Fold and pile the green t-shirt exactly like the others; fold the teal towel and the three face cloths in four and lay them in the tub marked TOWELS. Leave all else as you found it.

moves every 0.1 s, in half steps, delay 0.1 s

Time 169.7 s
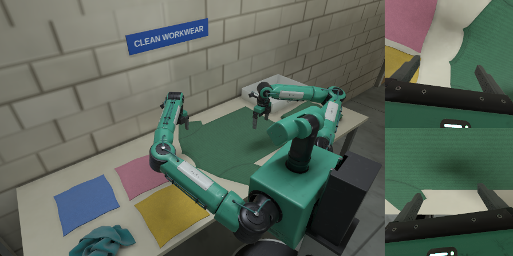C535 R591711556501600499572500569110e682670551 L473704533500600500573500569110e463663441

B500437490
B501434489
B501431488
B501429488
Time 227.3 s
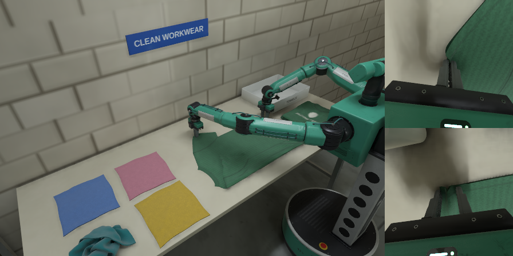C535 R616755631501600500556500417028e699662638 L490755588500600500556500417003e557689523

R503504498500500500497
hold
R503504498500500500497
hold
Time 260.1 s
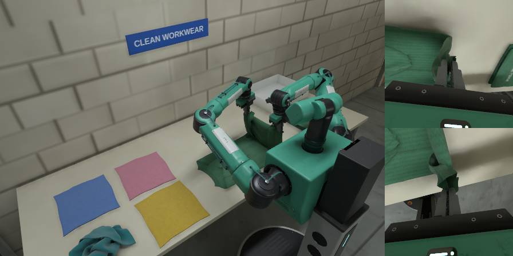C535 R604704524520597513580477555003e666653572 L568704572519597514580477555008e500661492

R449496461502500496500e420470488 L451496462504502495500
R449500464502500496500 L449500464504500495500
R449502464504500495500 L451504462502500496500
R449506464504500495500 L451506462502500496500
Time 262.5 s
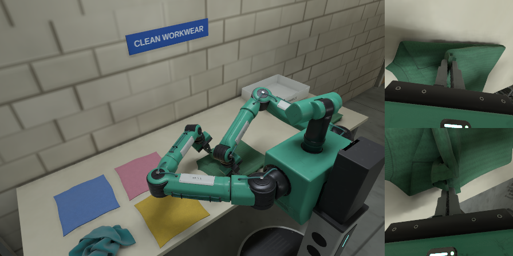C535 R542741483540588526573452549003e576662535 L508741531540588527573452549008e453693429

R481532485e477530477 L481528485
L495510494
L503498500
hold
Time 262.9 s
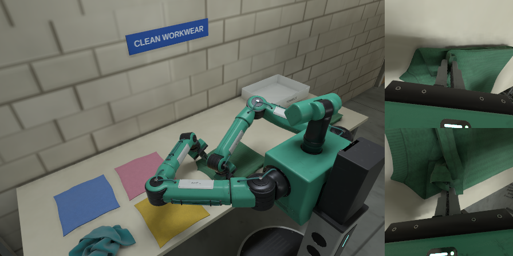C535 R537748480542587527571450549003e571669530 L503748527541587528572450548008e452696423

hold
hold
R500500497503500500525 L500498497500500500521
R496500495501500502500 L498500497
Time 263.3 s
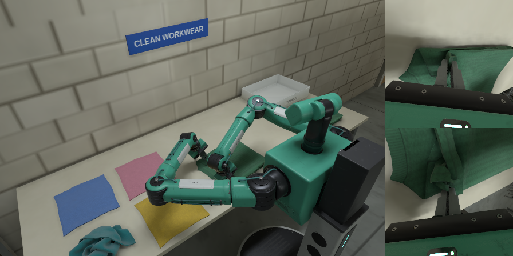C535 R537748480542587527572450549003e571668530 L503748527541587528572450548010e452696423

R494502492495500509500 L492502493495500509500
R490506490488500520500 L490504490486500518500
R484508489482500526500 L486506488483500523500
R479508486481500528500 L481510485481500528500
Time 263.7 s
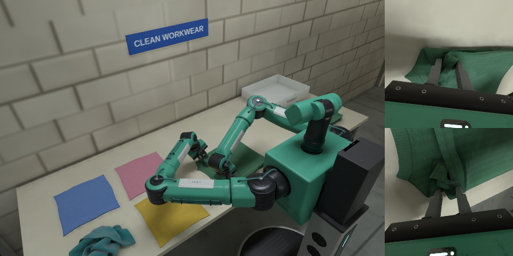C535 R535749478536590524575457551028e572669531 L501749526536590524575457550029e452695425

R474508480481500528500 L474506480482500529500
R472506476482502526500 L472504476481500528500
R469502476482502526500 L469502476482500526500
R468494479483500523500 L470498478483500523500e503478518
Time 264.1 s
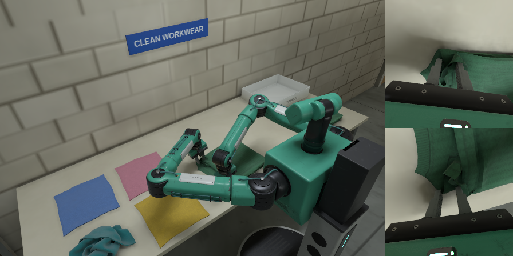C535 R530752474517598511581480555028e575671537 L496751522517598511581480555029e453690429

R472478481486500521500 L474480480486500521500e504472515
R479458483489500516500 L479462483489500516500e502470506
R489438489495500509500 L489440489495500509500e502472503
R496432495 L495432494e503468500
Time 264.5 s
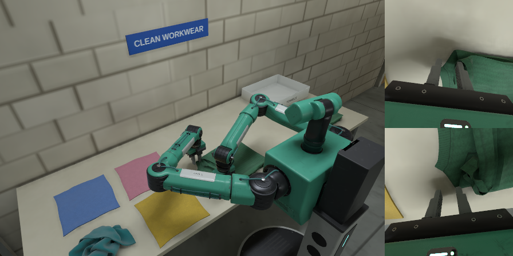C535 R523747470502600501583498556028e578671540 L489747518502600501583498556029e454685431

R502454499 L499452498e502482503
R502482499 Le500496500
hold
hold
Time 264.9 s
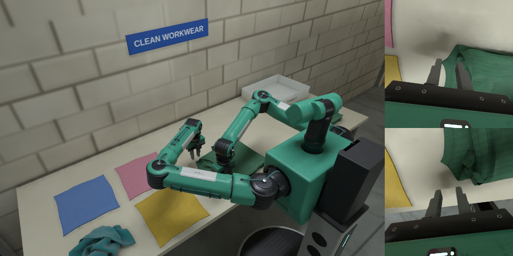C535 R522738470500600500583500556028e579666540 L488738517500600501583499556029e454680431

R521496514498500501516 L521494511498500501516
R542492528 L542490525
R555488541498500504500 L555488538498500504500
R559488543498500504500e554486550 L560488542498500504500
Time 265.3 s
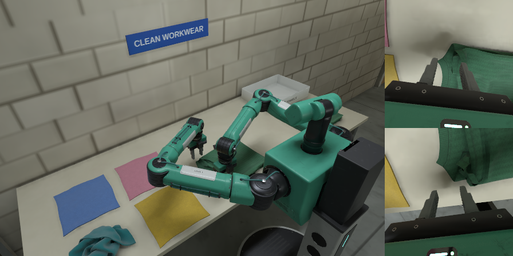C535 R528737473499600499583501556044e585665547 L494737521500600500583500556045e456679438

R564488547498500504500 L566488545498500504500
R569488550 L570486547e533486578
R576486555500500503500 L576486552497500502500e539484583
R581488559498500504500 L581486556498500504500e546486586
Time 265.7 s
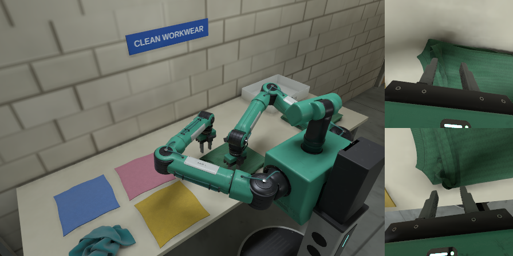C535 R540735482497600498583504556044e596663556 L506735530497600498583503556045e460677450

R585490561 L584490559498500504500
R586492562497500502500 L585492558498500504500
R585496563498500504500e616506552 L585496558498502504500
R585502563498500504500e623506544 L585498558498500504500
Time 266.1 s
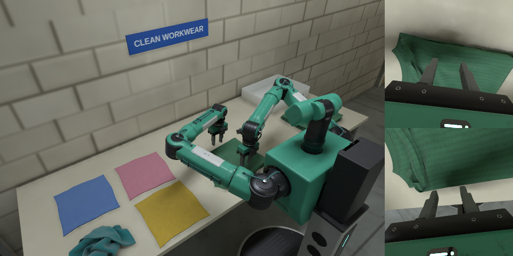C535 R557733495494600496583507556044e617663568 L523733542495600496583507556045e472675469

R583504562 L585502558498500504500
R581506559498500501500 L583506555498500504500
R577510557500500503500 L576508552498500504500e575506564
R573512552500500503500 L571510549498500504500e574506556
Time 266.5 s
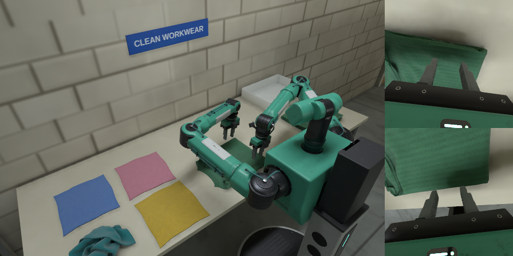C535 R575734508491599494582511556044e644666576 L542734555491599494582511556045e487675486

R566518545500500503500 L563518542e569512550
R554526537498502501500 L554526534500500503500e561516539
R533538523 L533538520
R513544510500500500500 L513542507
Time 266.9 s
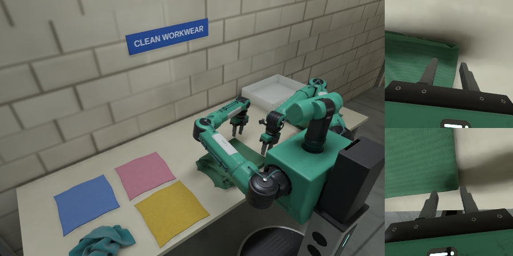C535 R590738518488599492582514555044e669672577 L556738564489599492582514556045e503677497

R501530502 L500530500
hold
hold
R502498499
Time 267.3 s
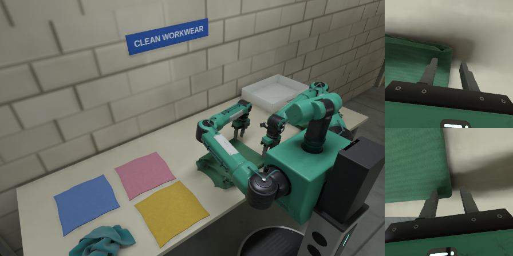C535 R592744520488599492582514555044e672676577 L557745566489599492582514556045e505680498

hold
hold
R498498497 L498498497
R496498495 L495498496
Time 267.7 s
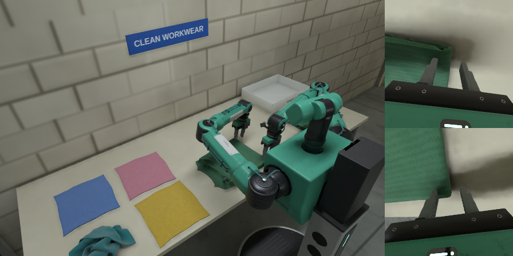C535 R592744520488599492582514555044e672677577 L558744566489599492582514556045e505680498

R496498495
hold
hold
R496518498 L498518497
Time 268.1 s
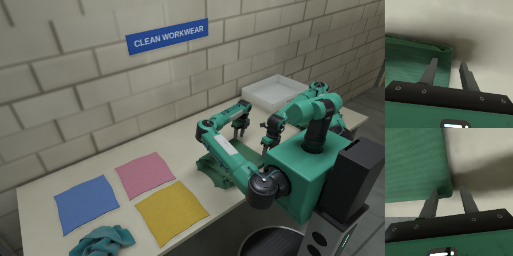C535 R591744520488599492582514555044e671676578 L557744566489599492582514556045e504681498

R494536499 L496534495
R493540501e487518503 L494538495
R494532499e488514501 L495528496
R496520498 L498520497
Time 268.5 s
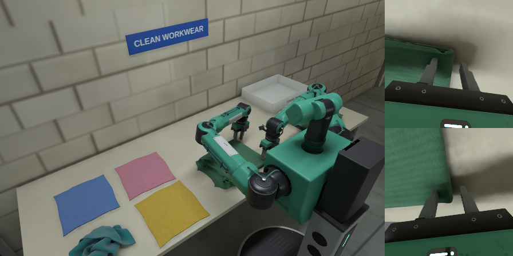C535 R590750520488599492582514555044e669680578 L556750565489599492582514556045e504684498

R498512497 L498512497
R499508498 L498508497
R499506498
hold
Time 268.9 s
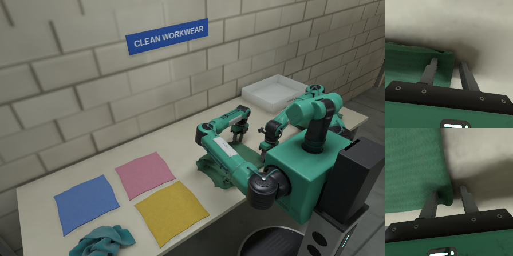C535 R590754520488599492582514555044e668682579 L556754565489599492582514556045e503686498

hold
hold
R498498497502500499497 L498502497500500500497
R498498497502500499496 L496500495
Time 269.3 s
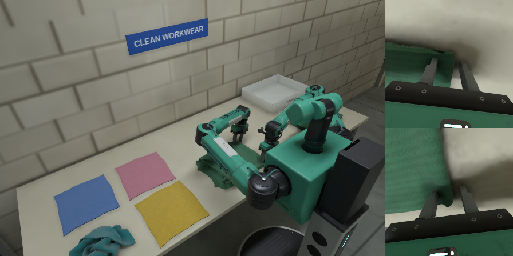C535 R590754520488599492582514555043e668682579 L556754565489599492582514556045e503686498

R496500495500500500497 L496500495500500500497
hold
R498498497500500500497 L498500497502500499497
R498498497
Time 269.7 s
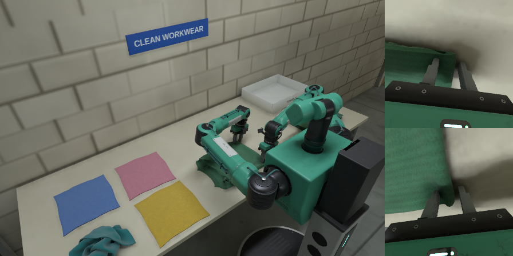C535 R589754520488599492582514555035e667682579 L555754565488599492582514556036e503686498

R498500497502500499497 L498500497500500500497
R498500497 L498500497
R498498497500500500497 L499500496502500499497
R498498497 L496500495
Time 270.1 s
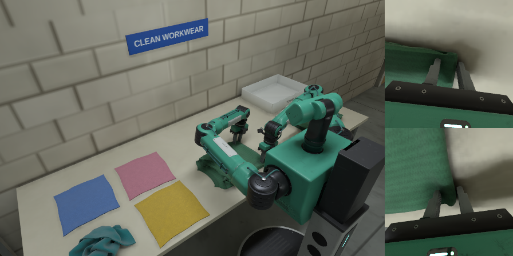C535 R589754519488599492582514556029e666682579 L555754565488599492582514556030e503686497

R498500497500500500497 L498500497500500500497
R496500495
R498500497500500500497 L499500496500502500497
R498500497
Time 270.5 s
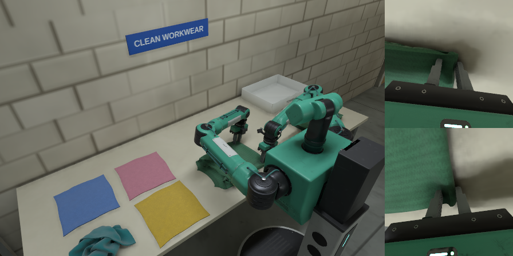C535 R588754519488599492582514556024e666682579 L554753564488599492582514556025e502686497

R498498497502500499497 L498500497502500499497
R498498497 L498502497
R498500497500500500497 L496502495500500500497
R498500497 L496500495
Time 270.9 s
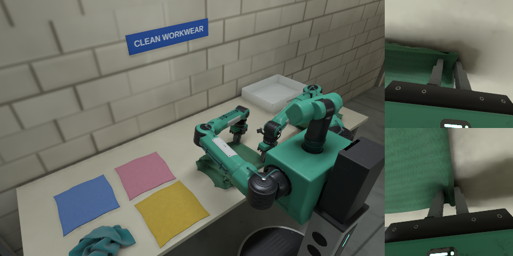C535 R588754519489599492582514556019e665682579 L554753564488599493582514555021e501685497

R498500497500500500497 L496500495500500500497
R496500495
R498500494500500500497 L496500495500500500497
hold
